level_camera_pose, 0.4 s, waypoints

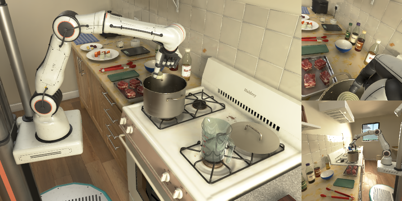R 37 548 1194, -30 95 11, 31 -1 95, 29, tips 22 32 177, 21 101 178, 9 63 92, -14 60 82, -31 59 74. Base. Camera 793, 0 51 86, 100 0 0
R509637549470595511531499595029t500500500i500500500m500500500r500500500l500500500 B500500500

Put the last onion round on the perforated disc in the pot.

R509668549470595510531500595014t500507498i501492499l501500500
